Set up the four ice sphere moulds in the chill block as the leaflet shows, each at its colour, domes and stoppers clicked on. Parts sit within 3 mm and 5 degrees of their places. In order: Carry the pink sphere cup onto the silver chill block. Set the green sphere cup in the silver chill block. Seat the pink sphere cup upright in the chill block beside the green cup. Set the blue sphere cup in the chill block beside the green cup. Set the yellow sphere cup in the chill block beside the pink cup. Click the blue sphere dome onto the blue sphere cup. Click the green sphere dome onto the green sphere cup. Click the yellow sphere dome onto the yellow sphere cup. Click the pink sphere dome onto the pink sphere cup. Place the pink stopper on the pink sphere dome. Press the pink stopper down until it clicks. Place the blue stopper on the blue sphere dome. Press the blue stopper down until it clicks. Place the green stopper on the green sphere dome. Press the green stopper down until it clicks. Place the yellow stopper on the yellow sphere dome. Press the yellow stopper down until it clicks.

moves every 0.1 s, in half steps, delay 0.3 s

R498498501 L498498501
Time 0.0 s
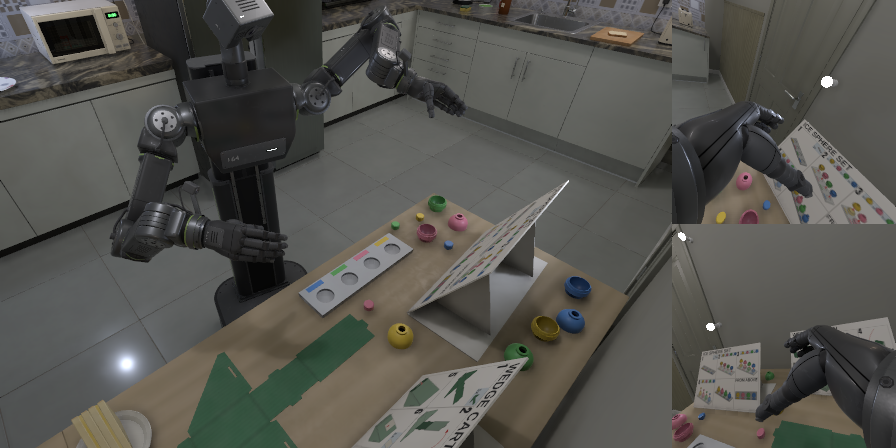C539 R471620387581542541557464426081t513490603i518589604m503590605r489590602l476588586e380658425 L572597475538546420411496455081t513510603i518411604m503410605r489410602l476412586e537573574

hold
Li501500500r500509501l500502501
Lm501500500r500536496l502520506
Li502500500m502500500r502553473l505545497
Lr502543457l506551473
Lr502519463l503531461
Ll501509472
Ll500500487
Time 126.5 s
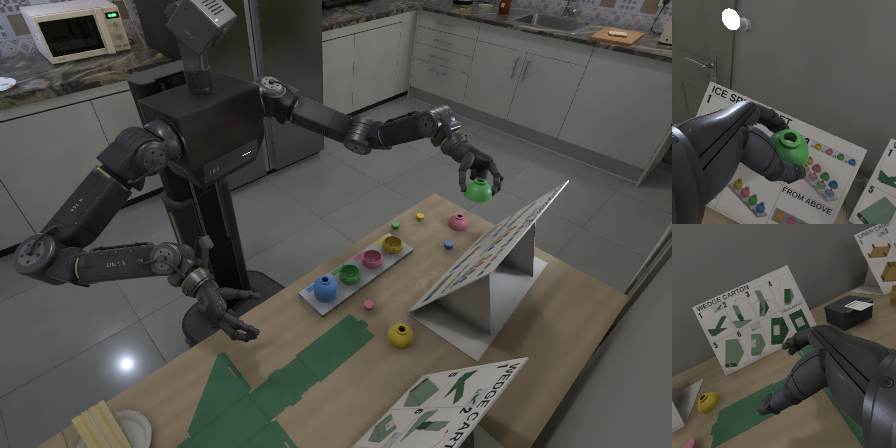C539 R466658369588547507508500400077t513494604i520584605m505584605r492534555l482532550e355654398 L582624423483553417402499520051t513493605i520431605m505429605r491464547l482465543e522635515

R628542531497488523500 L432584464507548495500
R628540531495486523500 L424586477507548495500
R630538529496486525500e642502504 L416586491507546495500
R632536526496488525500e643492508 L411584500507548495500
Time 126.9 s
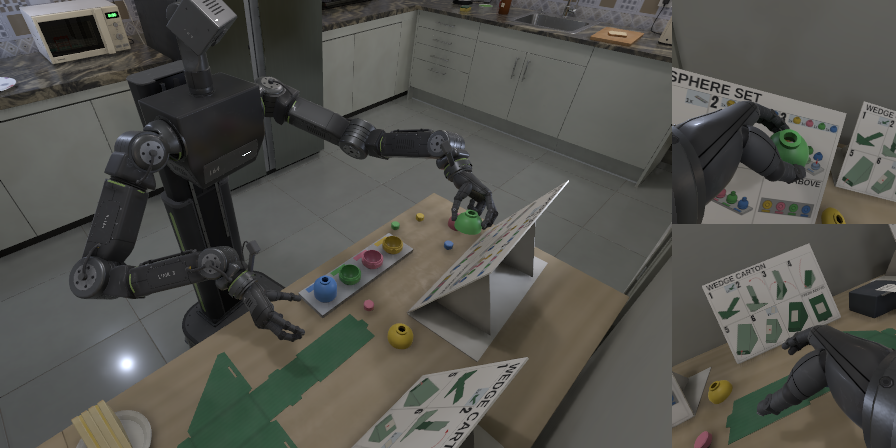C539 R490668375583554511513500401077t513494604i520584605m505584605r492534555l482532550e378665399 L573639412460557428412500548051t513493605i520431605m505429605r491464547l482465543e518634507

R629534523495488523500e640484515 L406582508505548495500
R625532521495490521500e633480524 L401580513505548495500
R606526518496492515500e615478527 L396576518505548495500
R585520515498496510500e591478524 L392572523507548493500
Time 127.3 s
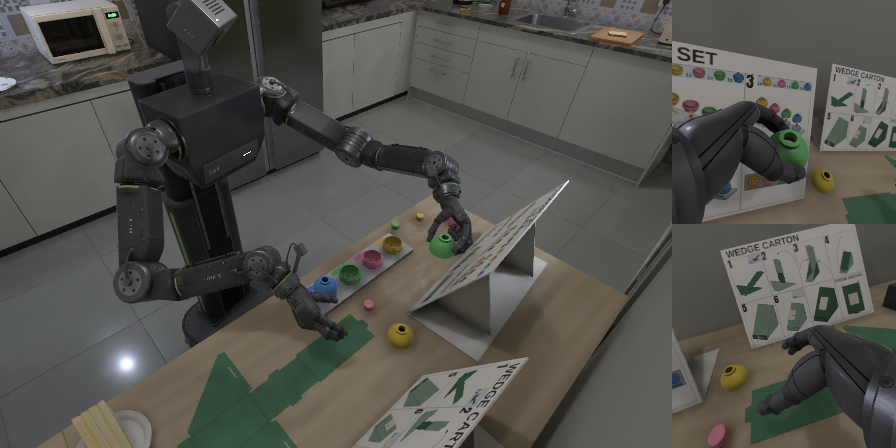C539 R509674379576564515519500402077t513494604i520584605m505584605r492534555l482532550e400665400 L561652411447561441426500567051t513493605i520431605m505429605r491464547l482465543e516642506

R552512508e557486517 L391568525505548493500
L393562527505546493500
L406554523503540495500
R498500500 L424542520503534495500e492520511
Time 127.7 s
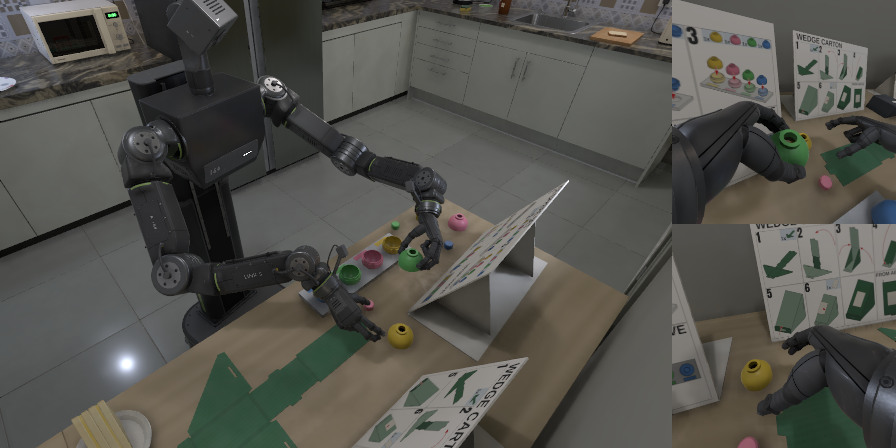C539 R526678381569570517523500403077t513494604i520584605m505584605r492534555l482532550e416662403 L544665414436564458446500584051t513493605i520431605m505429605r491464547l482465543e512651509

L452526514e497508507
L475512508e503498504
hold
hold
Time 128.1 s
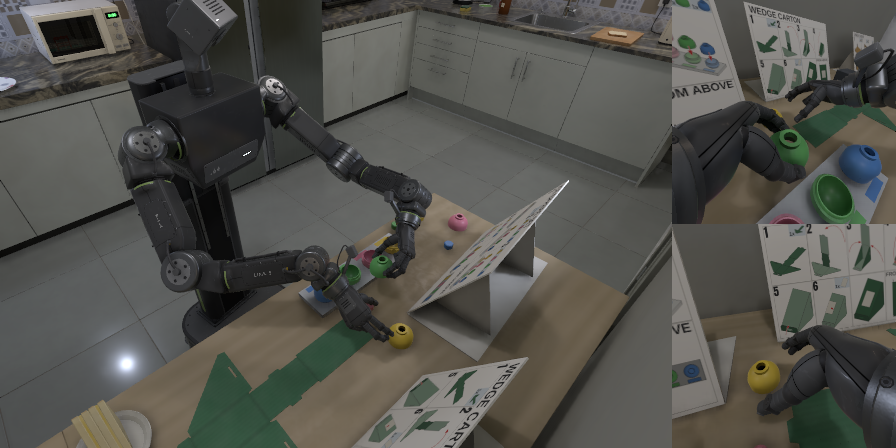C539 R528679382569571516523500403077t513494604i520584605m505584605r492534555l482532550e417662404 L529674418431567474465500594051t513493605i520431605m505429605r491464547l482465543e510656512

hold
hold
hold
L477498510
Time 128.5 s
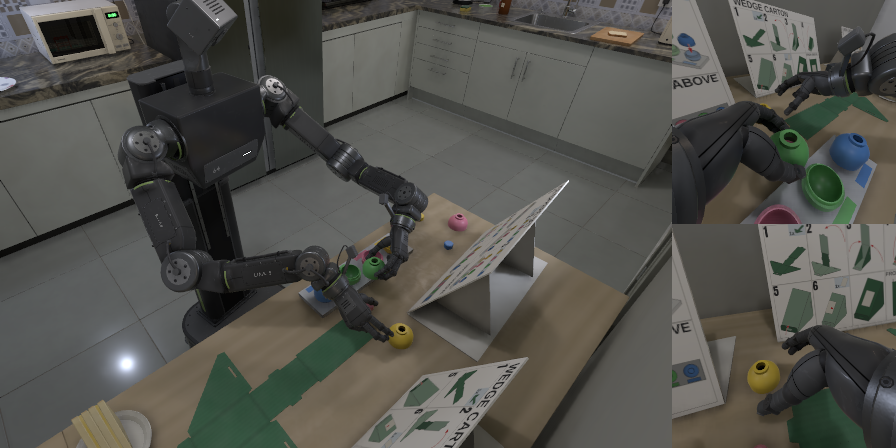C539 R528679382569571516523500403077t513494604i520584605m505584605r492534555l482532550e417661404 L527675418430567476468500595051t513493605i520431605m505429605r491464547l482465543e510656513

L454498519500502502500
L428504529
L416510533
L429520527
L452526518
L477528508
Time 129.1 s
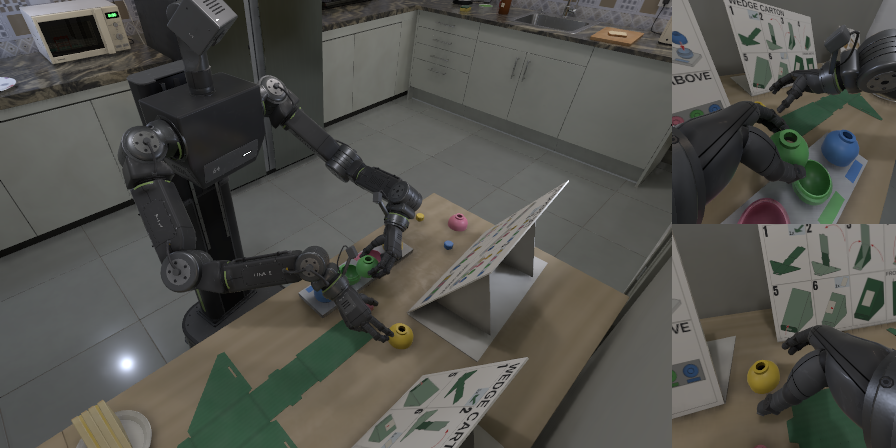C539 R528679382569571517523500403077t513494604i520584605m505584605r492534555l482532550e417661404 L520675421430567477468499595051t513493605i520431605m505429605r491464547l482465543e508662519

L490526504500500502500
L496522503
L498518502
L498512502t499482498m501510498
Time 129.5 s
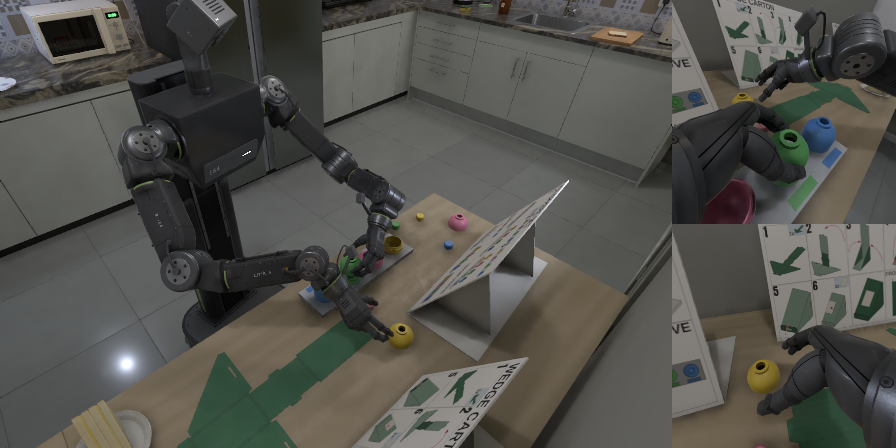C539 R528679382569571516523500403077t513494604i520584605m505584605r492534555l482532550e417661404 L513679424429567477468499595051t513494605i520431605m505429605r491464547l482465543e506666523

hold
hold
hold
L498502500t500470494i498514498m500517496
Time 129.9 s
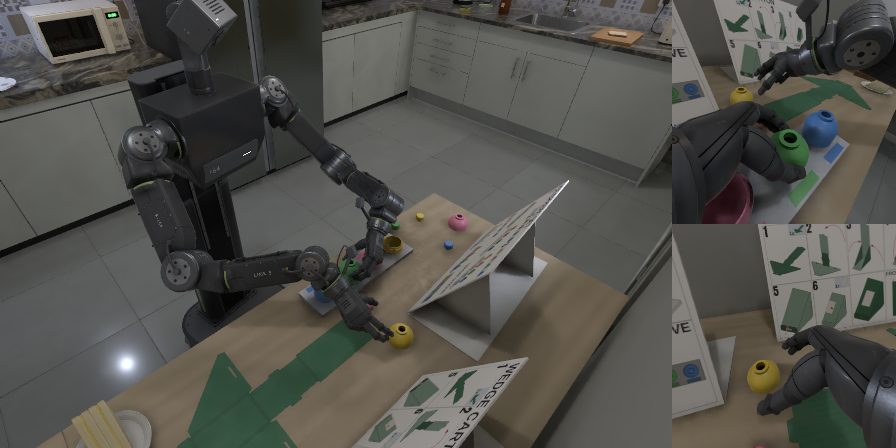C539 R528679382569571516523500403077t513494604i520584605m505584605r492534555l482532550e417661404 L513682424429566477468499595051t513494605i520431605m506428605r491464547l482465543e505667523

L498504500t503455485i498522496m499524493
L498508500t503453483i498523495m499525492
L498512500t503452481i497525494m498527491
L498516500t502452482i497525494m498528491
L496522501
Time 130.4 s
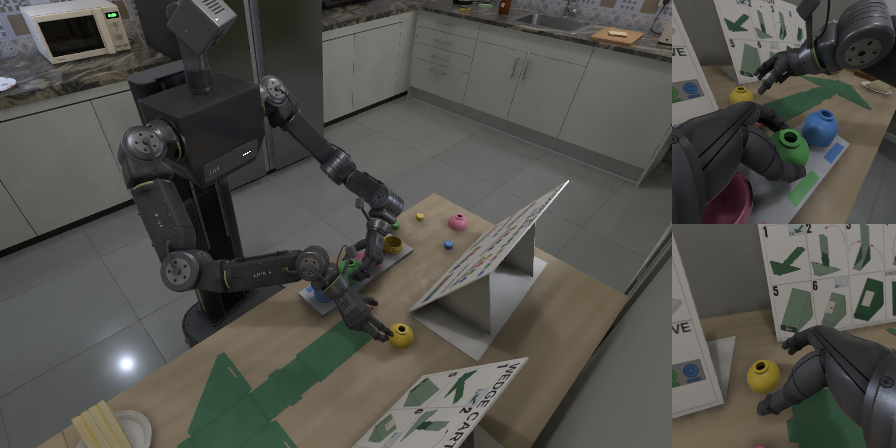C539 R528679382569571516523500403077t513494604i520584605m505584605r492534555l482532550e417661404 L513682424429566477468499595049t514492605i521432605m506428605r491464547l482465543e505667523

L496526501
L496528501t502451481m499526492
hold
hold
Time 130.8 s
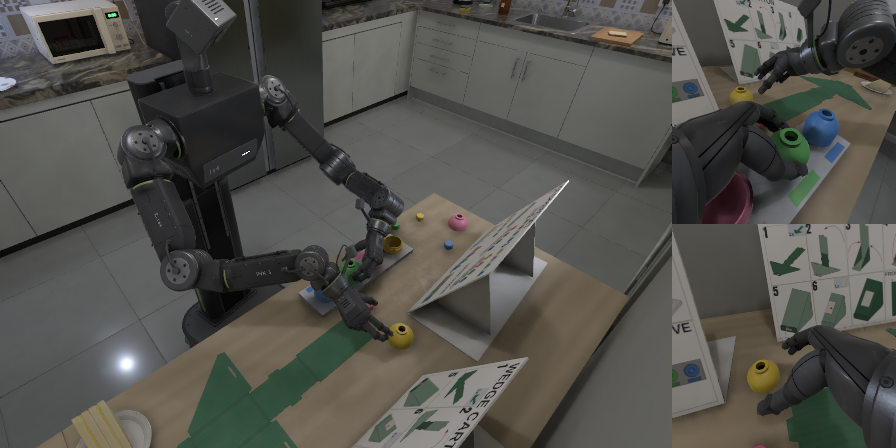C539 R528679382569571516523500403077t513494604i520584605m505584605r492534555l482532550e417661404 L513683424429566476468500595049t518492605i521432605m505429604r491464547l482465543e505667522

L494524501
hold
hold
R515514494 L494512501t498473495i498513498m500513498
R533530489500498500500 L496502503t499500500i500501500m500501500
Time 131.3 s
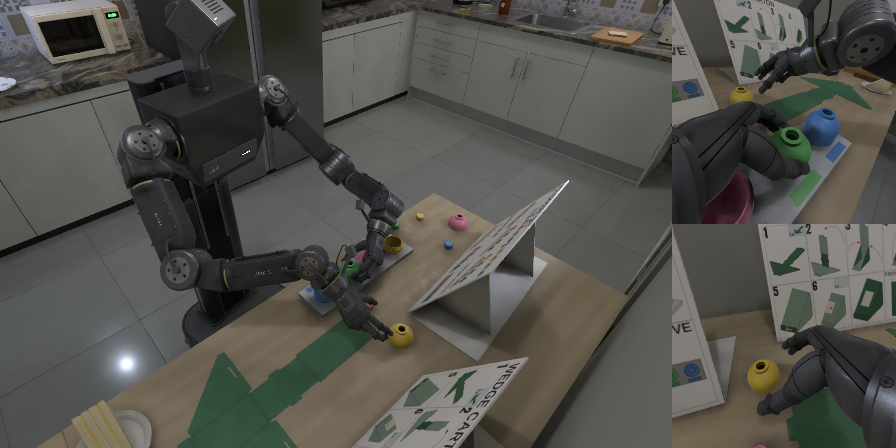C539 R528679382569571516523500403077t513494604i520584605m505584605r492534555l482532550e418661404 L513683424429566475468501595049t520493605i521432605m505430604r491464547l482465543e504667522

R551548488 L496500503t500501500i500499500m500499500
R557556491 L496496503t500501500i499499500m499499500
R550552498 L499478504t499501500i499498500m499499500
R539542504t500504500i500497500m500497500 L505460507t498505499i499494500m499494500r500500501l500500501
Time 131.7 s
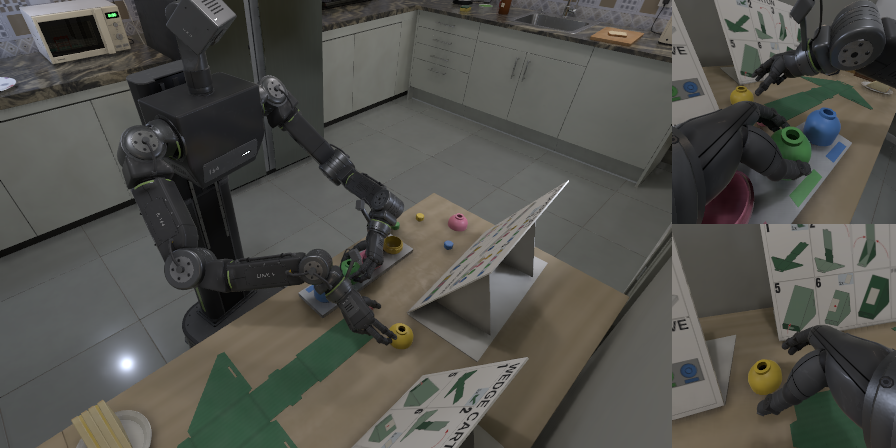C539 R532683380569571517524500403077t513494604i520584605m505584605r492534555l482532550e421661406 L513684424429566476468500595053t520495604i522430605m506428604r491464547l482465543e505667523

R523528507t500510500i500492500m500492500 L521452517500494500500t495509499i499489500m500488501l500502502
Rt500513500i500489500m500488500 L535454529500486502500t495511500i499488501m500485501r500502505l501502505
Rt500513500i500489500m500488500 L549466541498474502500t495507500i499492500m500491500r500501503l500501503
Rt500511500i500489500m500488500 L557476552498464502500t497502500m500498500
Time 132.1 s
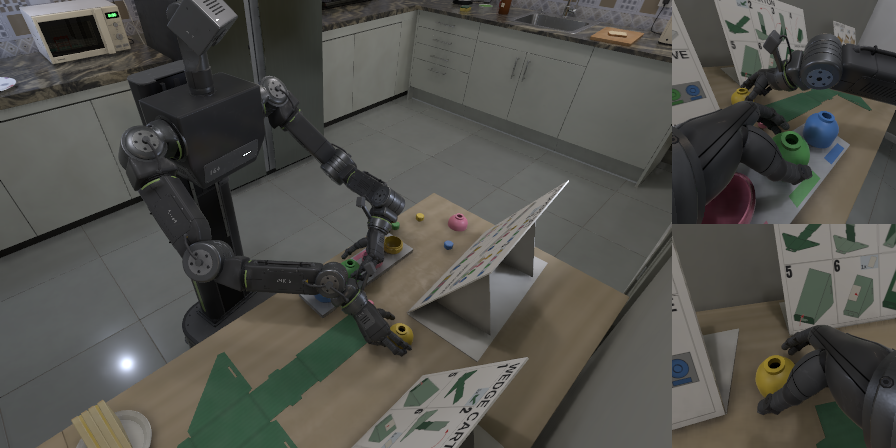C539 R540691380569571517524500403069t513499604i520580606m505581605r492534555l482532550e429659410 L514679425429566476467499595065t518500604i521423605m505422605r491464548l481465544e506666523

Rt500504500i500501500m500499500 L559486558498456502500m500502500r500500502l500500501
R496496501t500512500i500499500m500497499r500500499l501501498 L562490559498454502500i500498499m500503500
R494484503t500520498i499496499m500494498r500500497 L562494559498452502500t499499500
R493468507500498500500t501520498i499493500m500491499l501500498 L564498559498454502500r500500502l500500501
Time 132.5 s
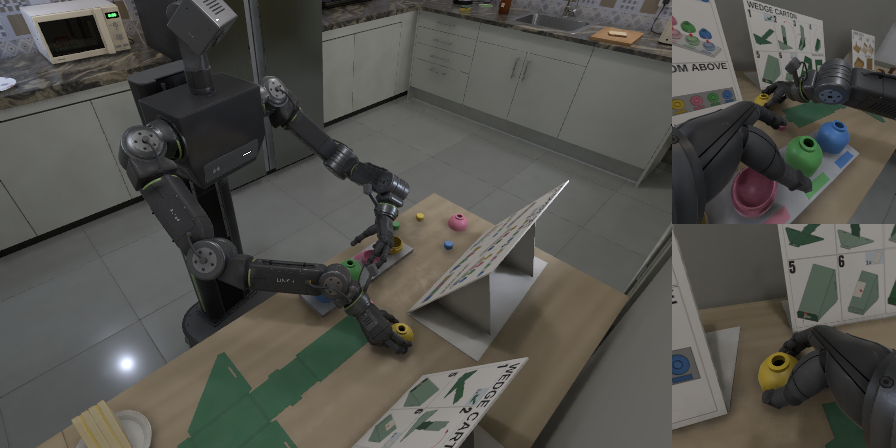C539 R540691380569571517524500403054t513506604i520572606m505573606r492534555l482532550e430659411 L525674433435565461448499586077t513506604i520419607m505414605r491466552l481466547e507666532

R482454527500490500500i499491499m500488498r500500498l500500498 L562500559498452502500l500500501
R469450551500480500500m500487498r500500498l500500498 L562500559498452500500r500500502
R461456577500468500500t501518497r500500498l500500498e449512469 L560502560498452500500l501500501
R460462595500460500500r500500498l500500498e449510469 L559504558498454500500
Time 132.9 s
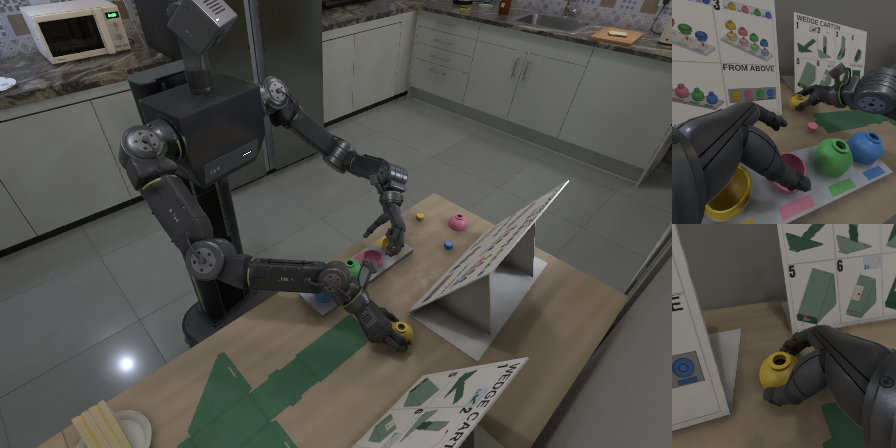C539 R540688381568571518525500403051t513509605i520572605m505574605r492534552l483533547e428659410 L535674441445564447430499571076t513506604i520419607m505416605r491466554l481467548e506667544

R466468608500456500500e460504476 L559504558496454501500
R475474615500454500500t500520497i500493500m500489498r500500498l500501498 L561504557496452501500
R492478619502452500500 L561504557498452500500l500501501
R504480621502452500500 L561506557498452500500
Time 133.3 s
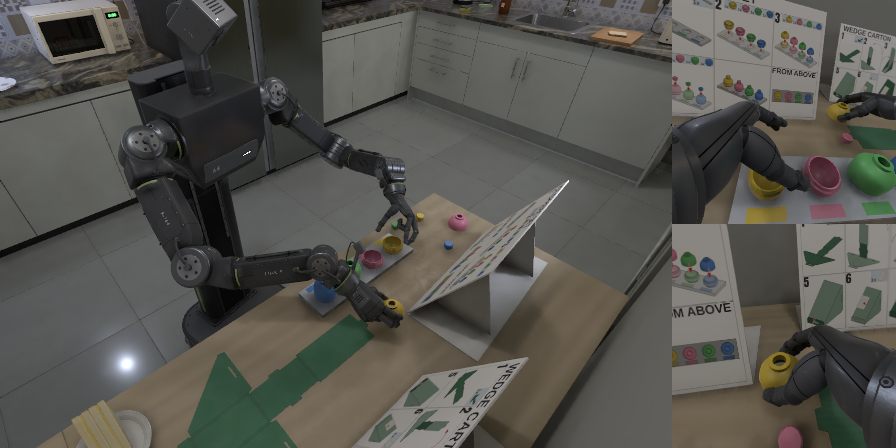C539 R534681395564571530543499410051t513508604i520570605m505573605r492534550l482533545e420661405 L545674450461563433413499550076t513505604i520419607m505416605r491466555l482467549e503669552

R522482618502452500500m500489499r499501499l500501499 L559508558498452500500
R536484616500452500500 L559508558498452500500
R551486607500454500500 L559508556498452500500
R558486598500456500500t501519498i499492500r500501499 L561508555498452498500
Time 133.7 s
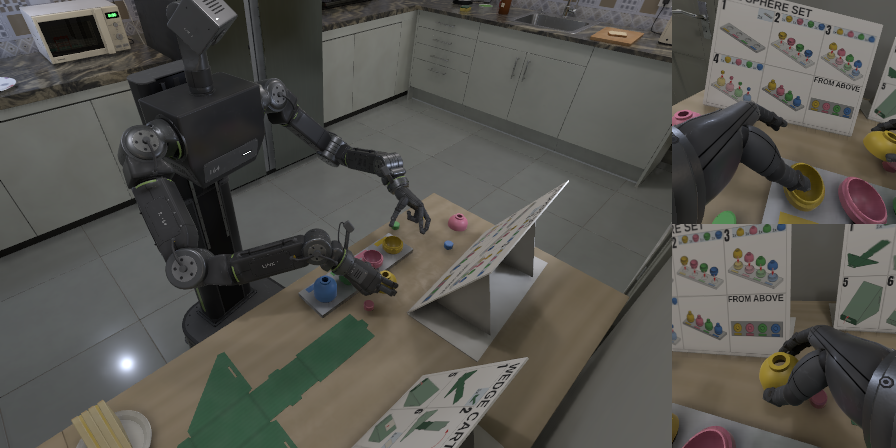C539 R534678415554571545565499424051t513508604i520571605m505573605r492534548l482534544e420661405 L557675459480562424403499525076t513505604i520419607m505416605r491466555l482468550e500671556

R555488583500464500500 L561508555498452498500
R546488564500472500500e559464525 L559508554498450498500
R528492540500482500500 L559508554498450500500
L557508552498450500500
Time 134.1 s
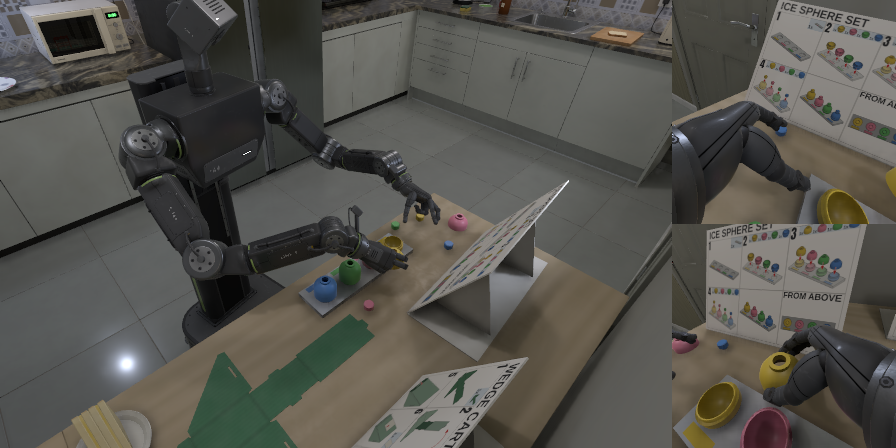C539 R544676433540571558582500443051t513508605i520570606m505573605r491535547l482535543e431656410 L569677469504560420400500495076t513505604i520419607m505416605r491466555l482468550e495674556

L557508552498452498500
L556508548498454498500e494512462
L549506543500460498500
L542504536500468500500
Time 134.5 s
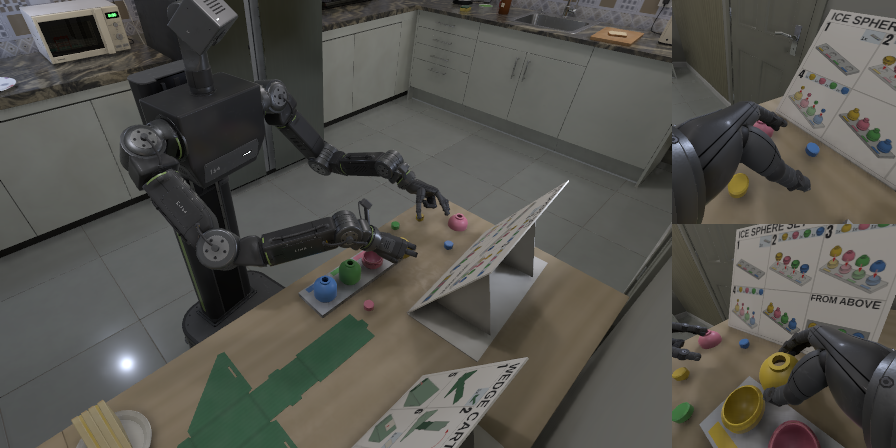C539 R547675437536571560586500448051t513508605i520570606m505573605r492535547l482535543e436653412 L580678478525559423405500468076t513505604i520419607m505416605r491466555l482468550e492677551

L526502522
L512500510500490500500
hold
R496498501
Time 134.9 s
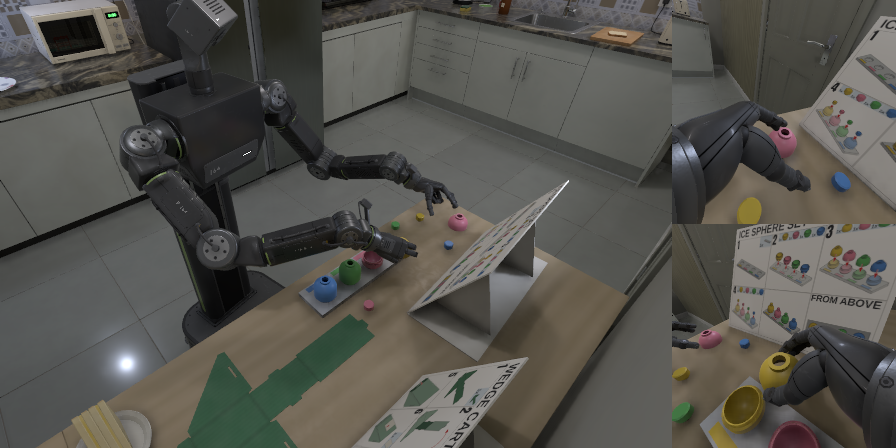C539 R547675437536571560586500448051t513508605i520570606m505573605r492535547l482535543e436653412 L587679484537559428412499453076t513505604i520419607m505416605r491466555l482468550e492678547

hold
hold
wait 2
R496498499 L495498497
hold
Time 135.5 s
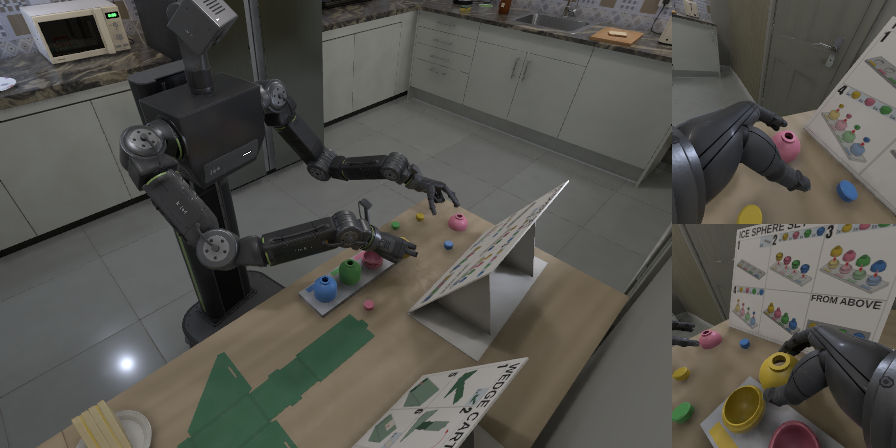C539 R547675437536571560586500448051t513508605i520570606m505573605r492535547l482535543e436653412 L588679484538559429412499452076t513505604i520419607m505416605r491466555l482468550e492678547

hold
hold
L498496500
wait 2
R493498521500496500500
R489498546500492502500t502520497m500489498r500501499
R485502573500488502500
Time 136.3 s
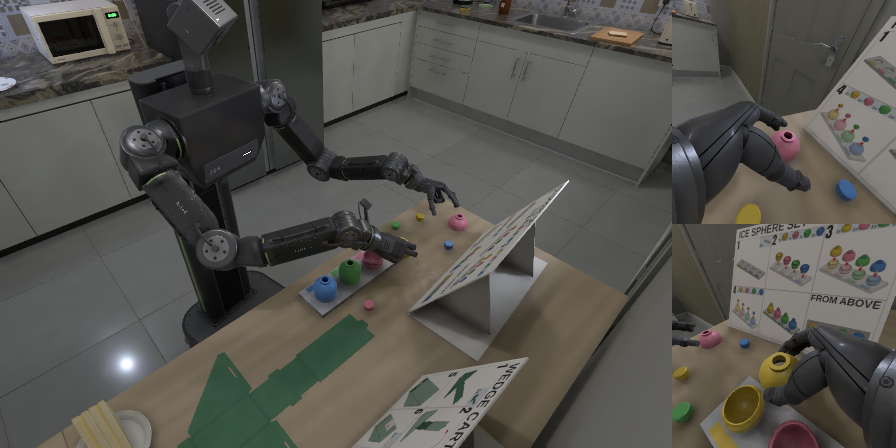C539 R546675437536571560586500448051t513508605i520570606m505573605r492535547l482535543e436653411 L588679483538559429412499452076t513505604i520419607m505416605r491466555l482468550e492678546

R483506586500486502500
R487516571
R489524546500494502500
R493526521
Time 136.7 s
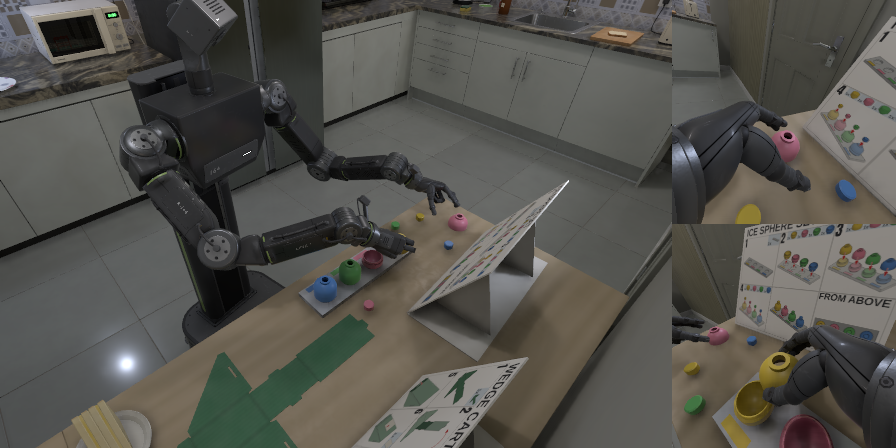C539 R545675444533571562588501452051t514508605i520570606m505573605r492536547l482535543e436655414 L588679483538559429412500452076t513505604i520419607m505416605r491466555l482468550e492678546

R495524507
R496520501
R496518501
R496512501
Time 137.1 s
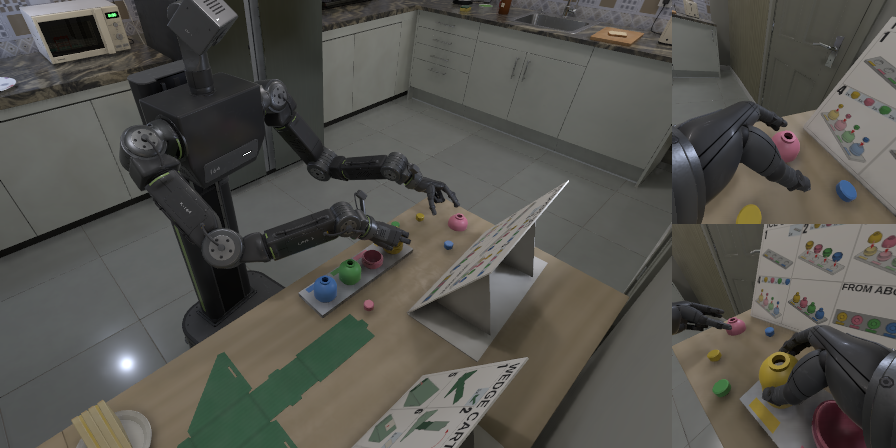C539 R544680452530572563589502455051t514508605i520571606m505573605r492536547l482535543e437657416 L588679483538559429412500452076t513505604i520419607m505416605r491466555l482468550e492678546

hold
hold
R498502500t500525496i498489499m500486498
R498504500t502539488i498481497m500479495r500500501
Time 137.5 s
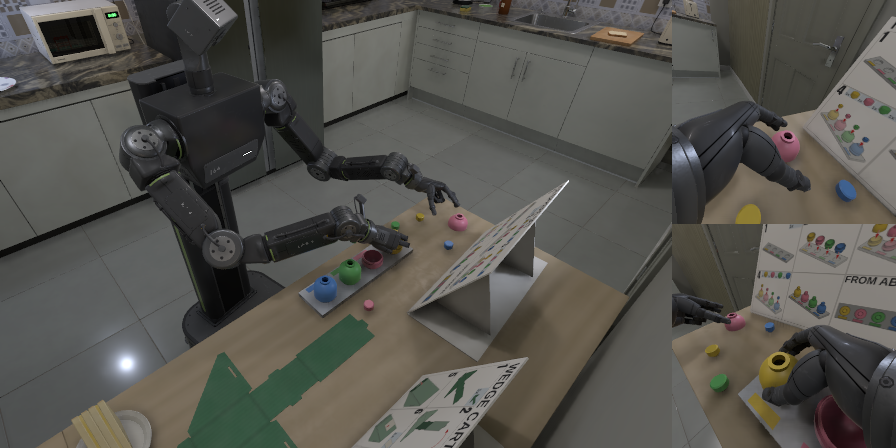C539 R544682452530572563589502455051t514508605i520571606m505573605r492536547l482535543e436658417 L588679483538559429412499452076t513505604i520419607m505416605r491466555l482468550e492678546

R498508500t503548482i498476496m499474493
R498512500t503548481i498476495
R498518500t503548480i497475495m499472492
R498522500r500500499
R498526502m500472492
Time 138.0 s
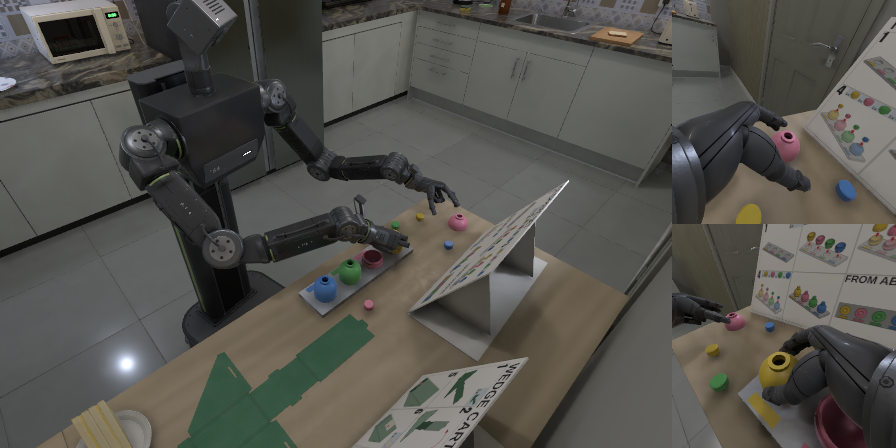C539 R544682452530571563589501455050t515509605i521570605m505573605r492536548l482535543e436658417 L587679484538559429412500452076t513505604i520419607m505416605r491466555l482468550e492678546

R498530502
hold
hold
Rt500548480i497475495m499474493
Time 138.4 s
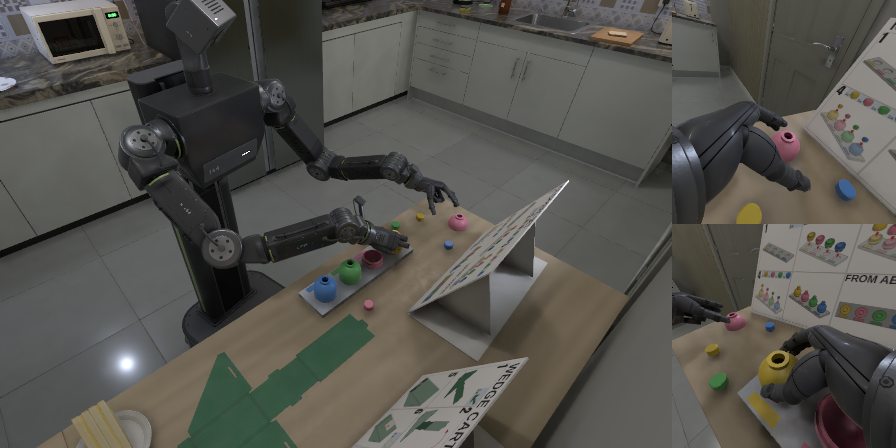C539 R544683452531571563590500455050t518510605i521570605m506573605r492536547l482535543e436658417 L587679483538559429412500452076t513505604i520419607m505416605r491466555l482468550e492678546

hold
hold
hold
hold
R499512504t498534491i497483498m498482497 L521512505
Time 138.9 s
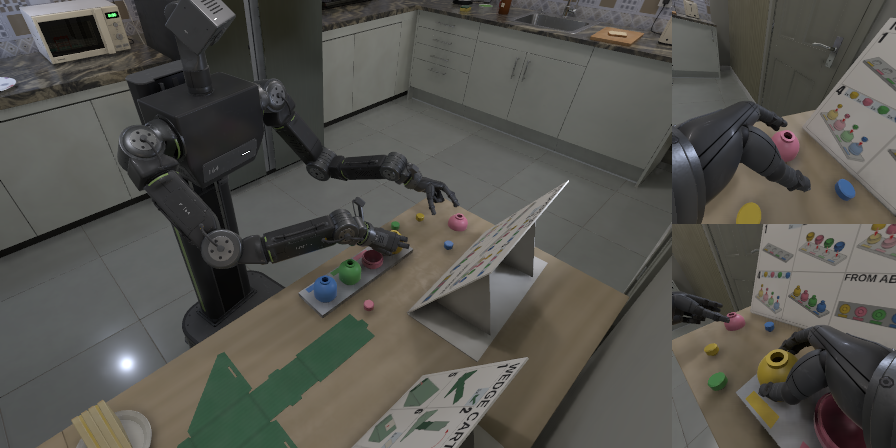C539 R544683452531571563590500455050t520510604i523571605m507573605r492536547l482535543e436659417 L587679483538559429412500452076t513505604i520419607m505416605r491466555l482468550e492678546

R498502502t499508500i499496500m500495500 L542524508
R498500502t500499500i500501500m500500501 L562542509
R498498502t500499500i500501500m500501500 L566552506
R496480499t500499500i500502500m500502500 L551554500500498498500
R492460489t492505500i497498500m498498500r500498509l501498507e501480482 L529548493t500496500m500503500
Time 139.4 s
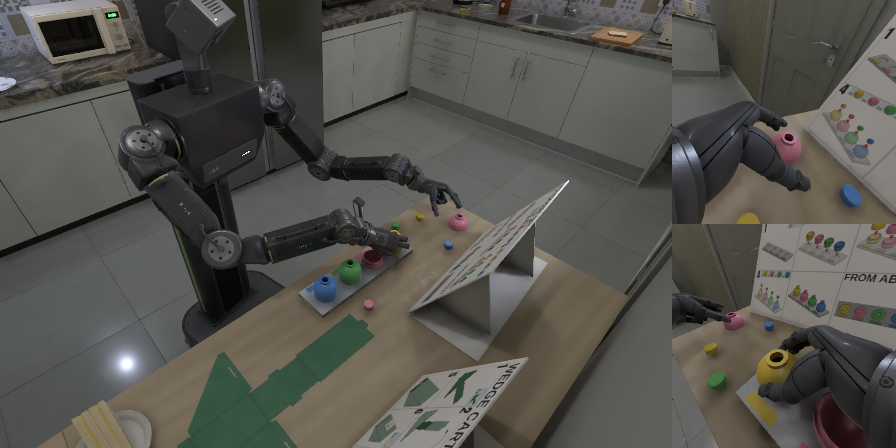C539 R544684452531571563589501455054t521507605i523572605m507574605r492536547l482535543e436659417 L594683484538559429412499453076t513505604i520419607m505416605r491466555l482468550e495677545

R487446470498500500500t493512499i497494500m498494500r500498507l501498506 L511532492t500490500i500502498m500509500
R481450444496500501500t495518498i497491500m498491499r500499503l500500502 Lt500487500i500505498m500513500
R478468412492500503500t498500500i499498500m500499500r500500502l500500502 Lt500487500i500506498m500512500
R477488388488498504500t499496501i500499500m500499500 L498500498t500489500i500508499m500512500
